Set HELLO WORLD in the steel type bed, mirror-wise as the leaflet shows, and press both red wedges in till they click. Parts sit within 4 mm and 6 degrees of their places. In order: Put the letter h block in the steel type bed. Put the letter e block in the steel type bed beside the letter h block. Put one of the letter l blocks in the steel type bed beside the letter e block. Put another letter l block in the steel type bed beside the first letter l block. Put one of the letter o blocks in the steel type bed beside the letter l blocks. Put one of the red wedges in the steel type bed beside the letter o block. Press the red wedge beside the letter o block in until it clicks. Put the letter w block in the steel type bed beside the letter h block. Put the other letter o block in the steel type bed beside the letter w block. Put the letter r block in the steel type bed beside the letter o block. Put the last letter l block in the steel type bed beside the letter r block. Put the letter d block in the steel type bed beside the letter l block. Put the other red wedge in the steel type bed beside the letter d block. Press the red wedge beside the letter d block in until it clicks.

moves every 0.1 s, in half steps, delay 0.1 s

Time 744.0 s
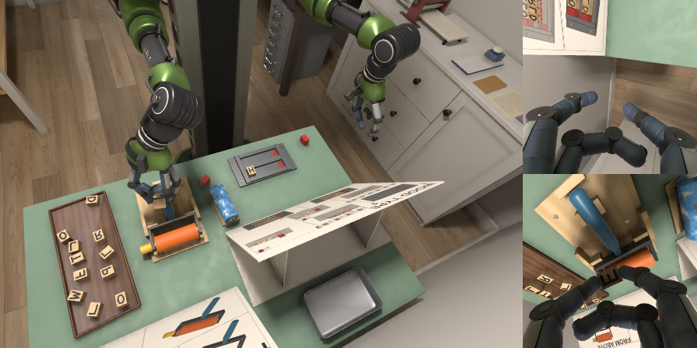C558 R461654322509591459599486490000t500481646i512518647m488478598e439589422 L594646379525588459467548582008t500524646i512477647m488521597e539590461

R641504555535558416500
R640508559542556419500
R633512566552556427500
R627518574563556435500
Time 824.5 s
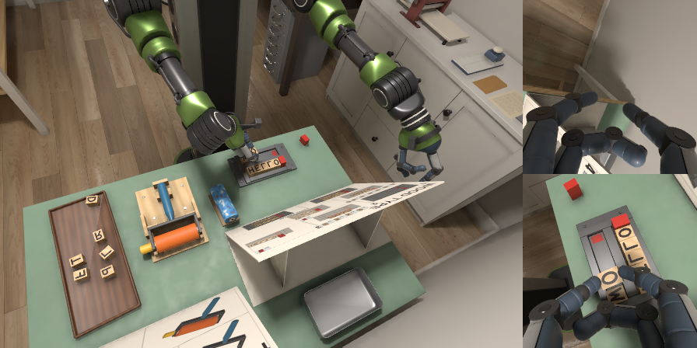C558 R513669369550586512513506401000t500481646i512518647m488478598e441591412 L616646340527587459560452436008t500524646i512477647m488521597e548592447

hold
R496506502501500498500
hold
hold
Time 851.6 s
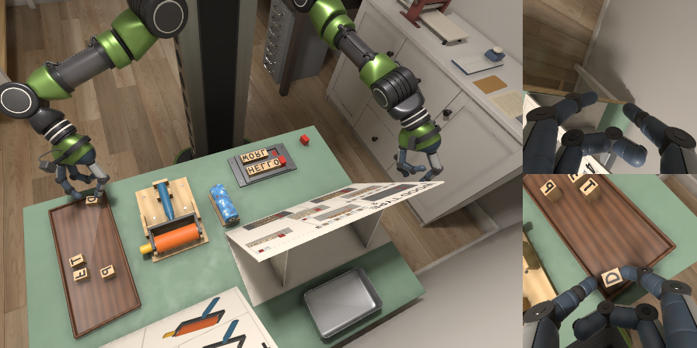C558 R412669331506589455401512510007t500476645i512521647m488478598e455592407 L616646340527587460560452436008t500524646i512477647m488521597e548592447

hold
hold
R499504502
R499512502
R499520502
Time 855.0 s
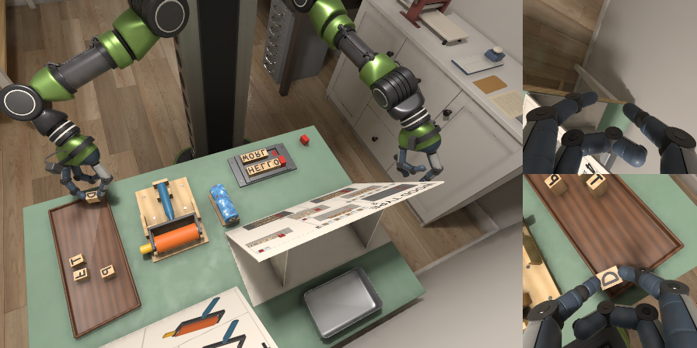C558 R415668331507590458401510505000t500481645i512518646m488478598e456591408 L616646339527587460560452436008t500524646i512477647m488521597e548592447

R635440506510440510500
R649454514510436507500
R653464522508436506500
R654478534508438503500
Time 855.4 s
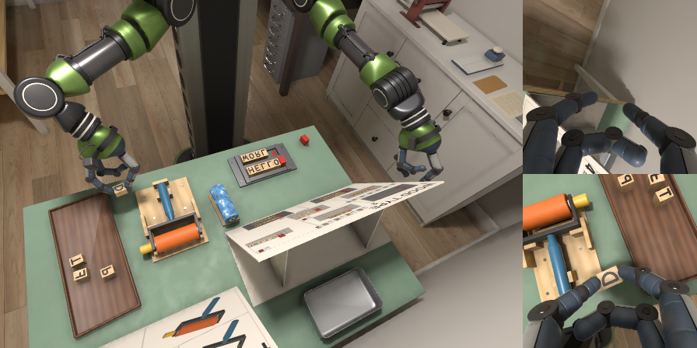C558 R433659332512593465402505479000t500481645i512518646m488478598e458590417 L616646340527587460560452436008t500524646i512477647m488521597e548592447

R654486544507440500500
R650494549506442499500
R647498554504444498500
R644500557502446497500
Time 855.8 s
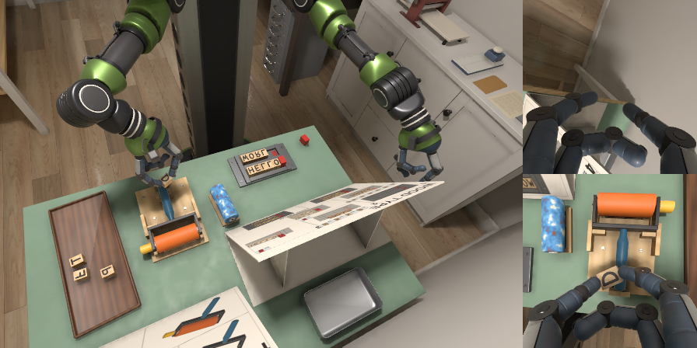C558 R462655338521595476418504443000t500481645i512518646m488478598e453589425 L616646340527587460560452436008t500524646i512477647m488521597e548592447

R643500559504446495500
R644500562503446492500
R643502566502444491500
R641510572500442490500
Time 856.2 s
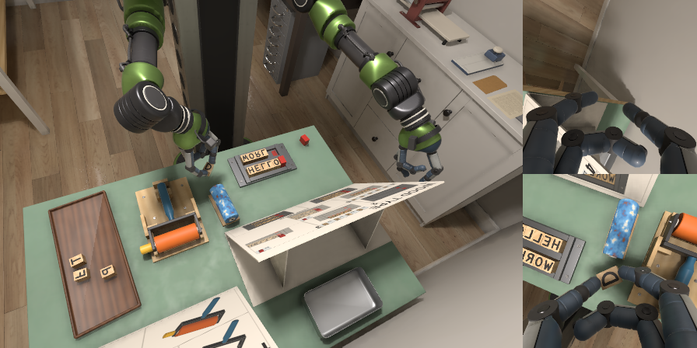C558 R486655348527595486440505420000t500481645i512518646m488478598e443589425 L616646340527587460560452436008t500524646i512477647m488521597e548592447

R638518580500438487500
R632528588499434484500
R625536593499432482500
R604546587498436483500
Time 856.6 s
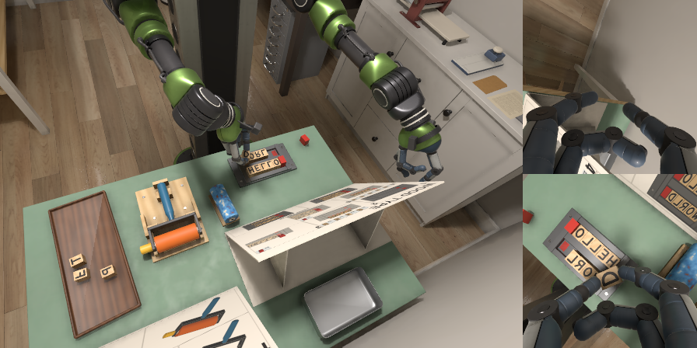C558 R507657359534594495466507406000t500481645i512518646m488478598e438590417 L616646340527587460560452436008t500524646i512477647m488521597e548592447

R584552575498444483500
R553554552498460486500
R527550530498474489500
R508538513
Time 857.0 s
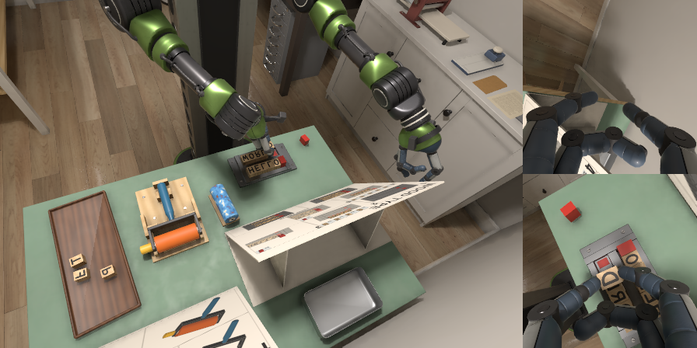C558 R524665373542591507502506400000t500481645i512518646m488478598e441591408 L616646340527587460560452436008t500524646i512477647m488521597e548592447

R499526504500494497500
R497514500
hold
hold
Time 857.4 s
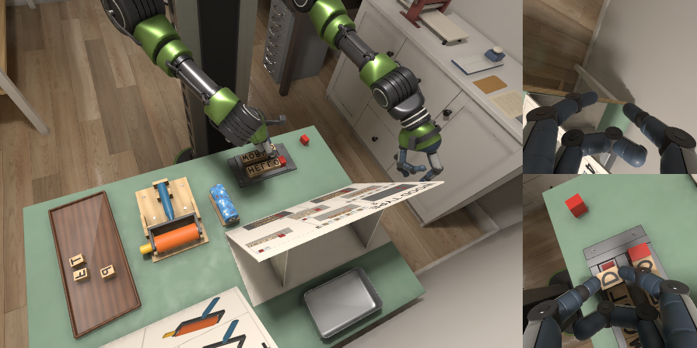C558 R526671376544589510510506401000t500481645i512518646m488478598e443592406 L616646340527587459560452436008t500524646i512477647m488521597e548592448

hold
hold
R499502502500502500500
R499504502500504500500
R496508502500506500500
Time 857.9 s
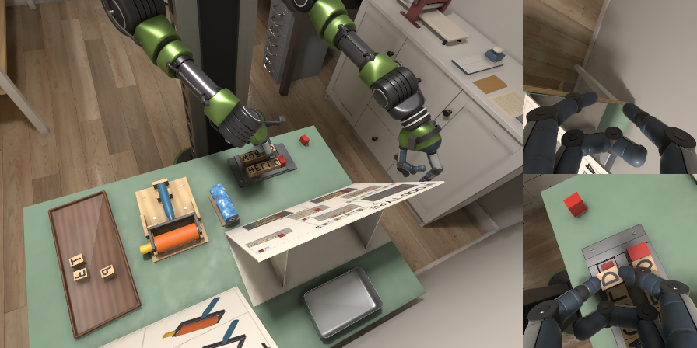C558 R526672376544589510510506401000t500481645i512518646m488478598e443592406 L616646340527587459560452436008t500524646i512477647m488521597e548592447

R496510502
R494510501
R496508499
R496504499
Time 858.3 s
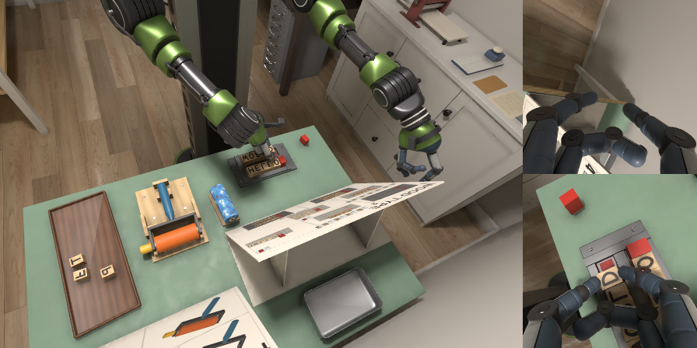C558 R526673376544589509508506400000t500481645i512518646m488478598e442592406 L616646340527587459560452436008t500524646i512477647m488521597e548592447

hold
hold
hold
R499500502t500494500i500506500
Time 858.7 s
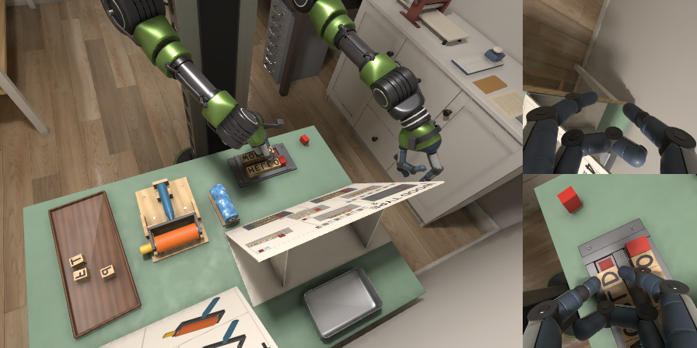C558 R525674375544589509508506400000t500481645i512518646m488478598e443592406 L616646340527587459560452436008t500524646i512477647m488521597e548592447

Rt500491500i500508500
Rt500490500i500509500
Rt500497500i500503500
Rt500502501i500498501
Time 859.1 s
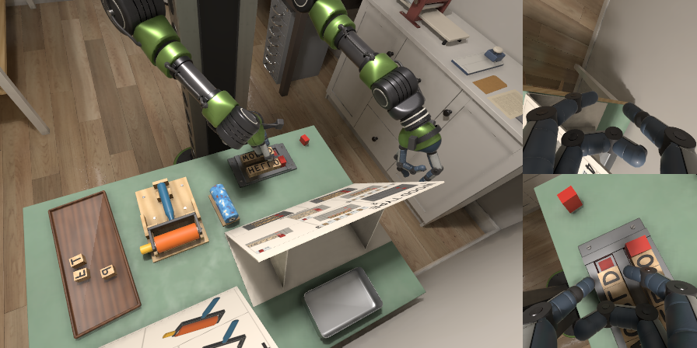C558 R525674375544589509508506400012t500472645i512525646m488478598e443592406 L616646340527587459560452436008t500524646i512477647m488521597e548592447

Rt500505500i500495501
Ri500493501
Rt500502500i500497500
Ri500500499
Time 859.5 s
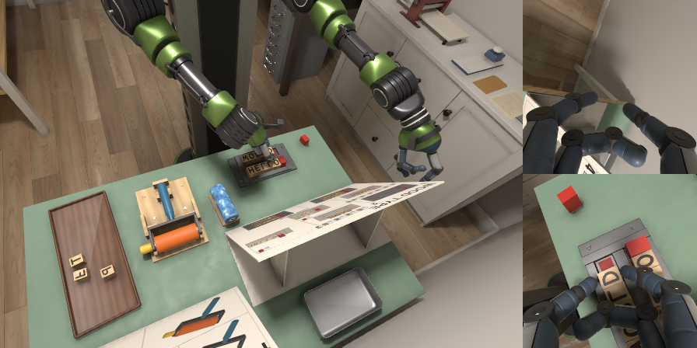C558 R525674375544589509508506400006t500476645i512520647m488478598e443592406 L616646340527587459560452436008t500524646i512477647m488521597e548592447

Ri500502500
Ri500502500
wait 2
R499492502
R500482503
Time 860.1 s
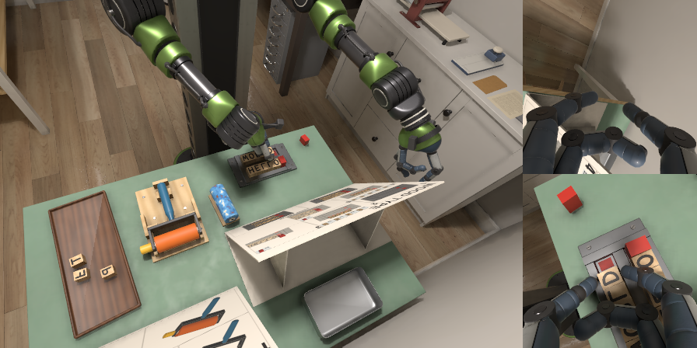C558 R525674375544589509508506400007t500477645i512522646m488478598e443592406 L616646340527587459560452436008t500524646i512477647m488521597e548592447

R511466508503498500500t500499500
R528456516503496500500
R559452529504490501500
R586456542506484499500
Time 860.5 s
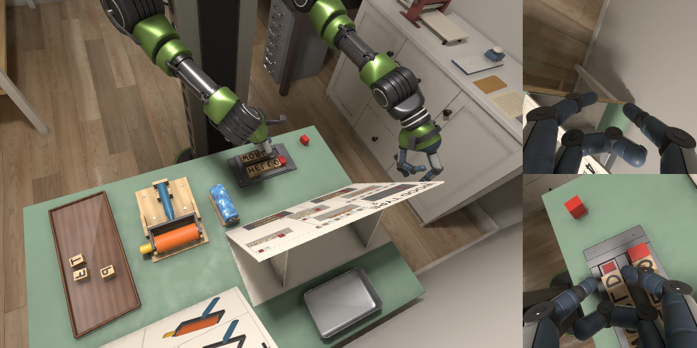C558 R526671376544589509508506401007t500476645i512522646m488478598e442592406 L616646340527587459560452436008t500524646i512477647m488521597e548592447

R611474552508480499500
R620494559508478499500
R607514554508482499500
R582524544507486498500
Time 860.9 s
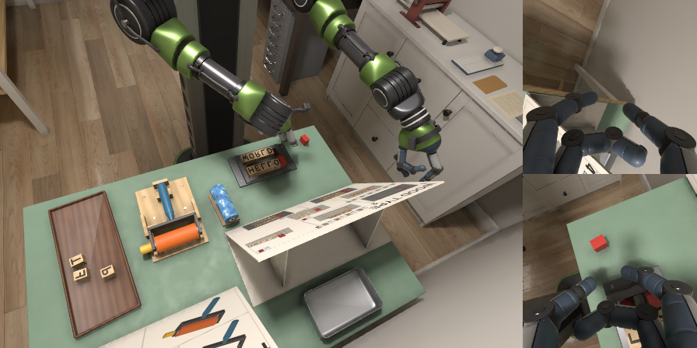C558 R544665384543589517518510402008t500476645i512522646m488478598e452592399 L616646340527587460560452436008t500524646i512477647m488521597e548592447

R550526527
R524520515502494497500
R506512505
R499506502
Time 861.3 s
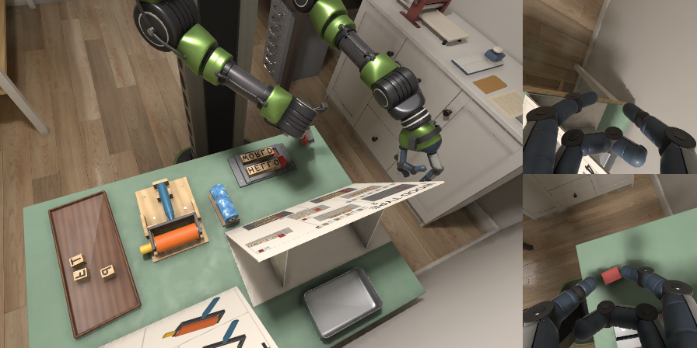C558 R555669390542588522525513404008t500476645i512522646m488478598e462591394 L616646340527587459560452436008t500524646i512477647m488521597e548592448

R497502500500500500500
R499500502
hold
hold
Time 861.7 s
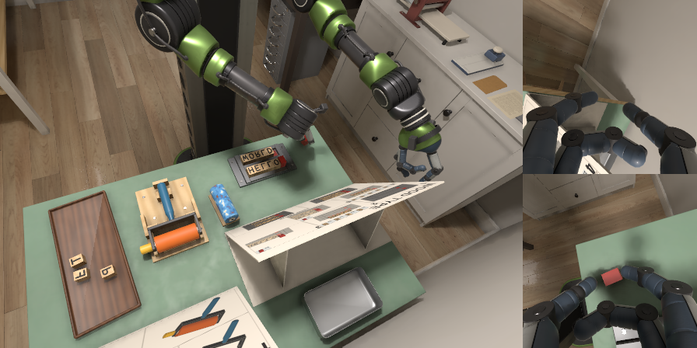C558 R555670390542588523525513404008t500476645i512522646m488478598e463590394 L616646340527587459560452436008t500524646i512477647m488521597e548592448

R499504502
R497510500500498500500
R497518500
R497524500500498500500
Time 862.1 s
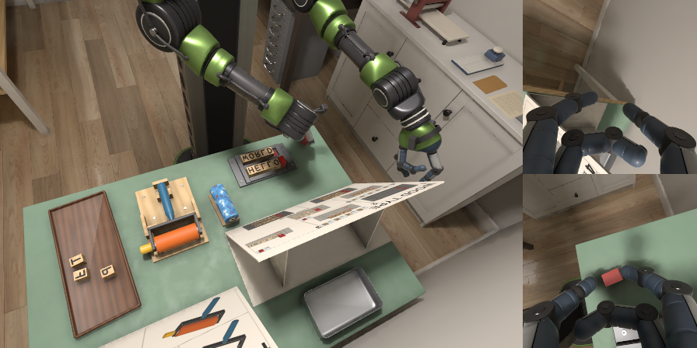C558 R555670390542588523525513404008t500476645i512522646m488478598e464590394 L616646340527587459560452436008t500524646i512477647m488521597e548592448

R497524500500498500500
R499520502
R499512502
hold
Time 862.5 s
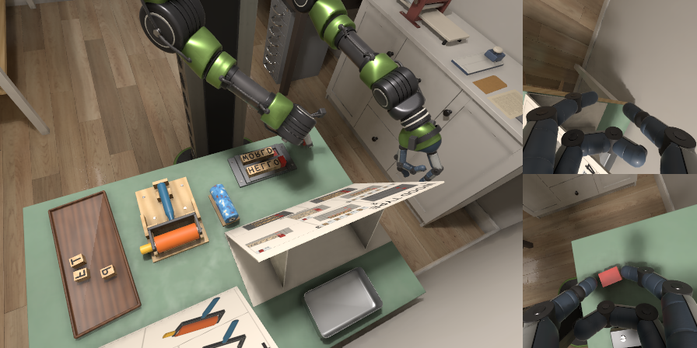C558 R555674390542588524527513405008t500476645i512522646m488478598e466590393 L616646340527587459560452436008t500524646i512477647m488521597e548592448

hold
hold
Rt500505500i500496500
hold
hold
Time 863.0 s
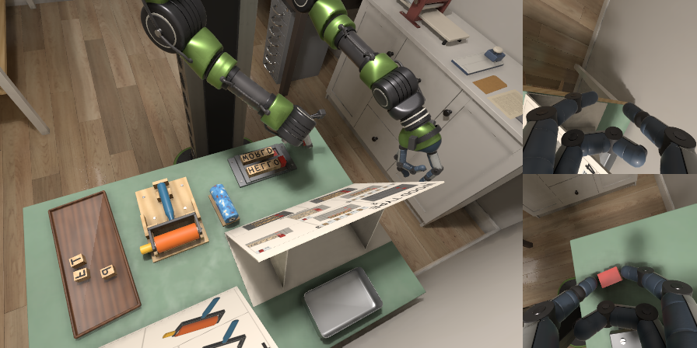C558 R555675390542588524527513405006t500477645i512521646m488478598e466590393 L616646340527587459560452436008t500524646i512477647m488521597e548592448

Rt500502500
Rt500502500
Rt500503500i500498500
Rt500504500i500497500
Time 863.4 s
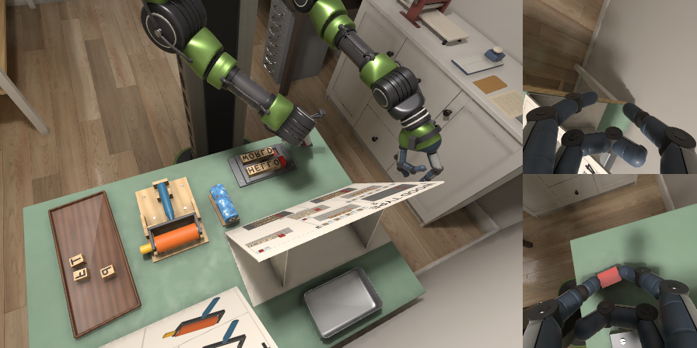C558 R555675390542588524527513405001t500480646i512519647m488478598e466590393 L616646340527587459560452436008t500524646i512477647m488521597e548592448

Ri500496500
Ri500495499
Rt500502499i500494498
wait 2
R499492502
R497484500
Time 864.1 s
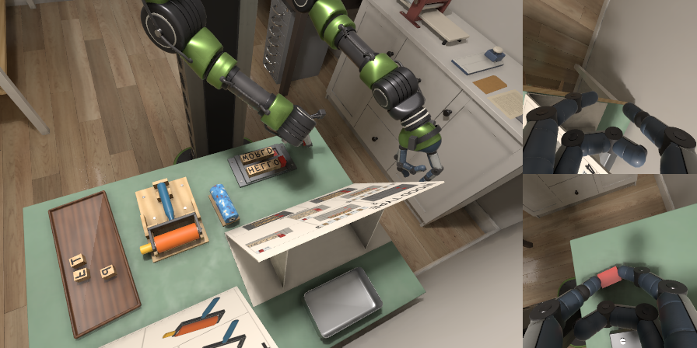C558 R555675390542588524527513405000t500481646i512518647m488478598e466590393 L616646340527587459560452436008t500524646i512477647m488521597e548592448

R493470500
R486458495500502500500
R472446487500506500500
R454444478500510500500
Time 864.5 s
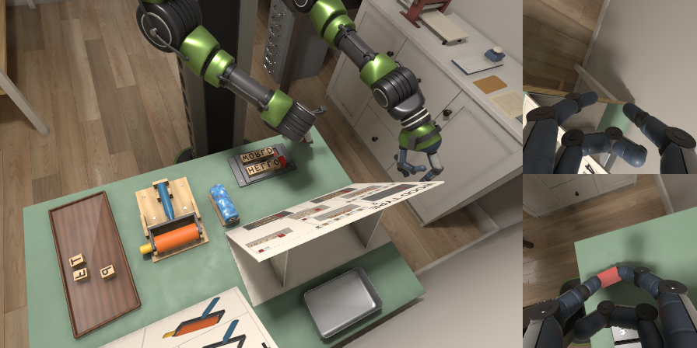C558 R554670389542588523526513404000t500481646i512518647m488478598e464590394 L616646340527587459560452436008t500524646i512477647m488521597e548592448

R431454466500516500500
R412470457500520500500
R406496455500520500500
R414516458500516500500
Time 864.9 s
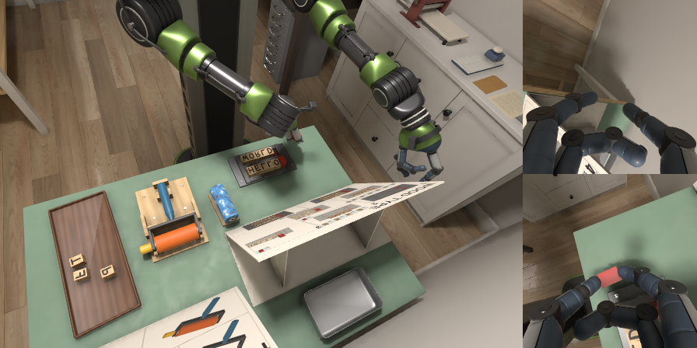C558 R543663383544588520517513402000t500481646i512518647m488478598e453592398 L616646340527587459560452436008t500524646i512477647m488521597e548592448

R434532468500512500500
R454536478
R474532488
R486522495
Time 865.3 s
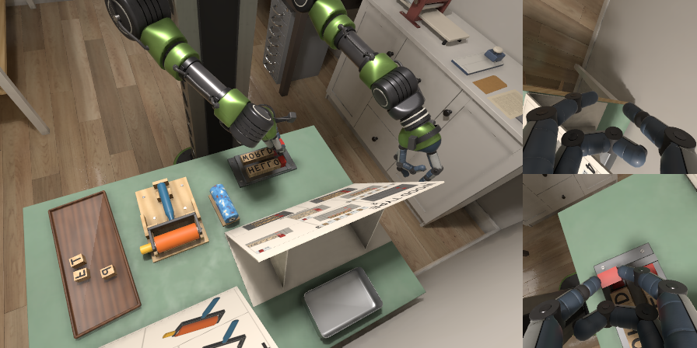C558 R532667378545587517511514402000t500481646i512518647m488478598e446592403 L616646340527587459560452436008t500524646i512477647m488521597e548592447

R493512500
hold
hold
hold
hold
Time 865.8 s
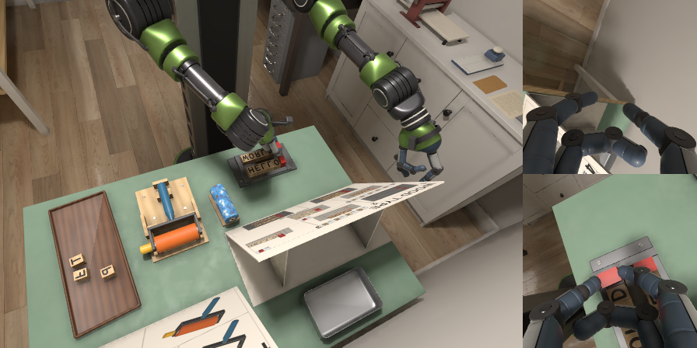C558 R531670377545588517511513401000t500481646i512518647m488478598e446592403 L616646340527587459560452436008t500524646i512477647m488521597e548592448

R499500502
R497502500
R496504499500498500500
R494508498
R494508498500496500500
R496510499
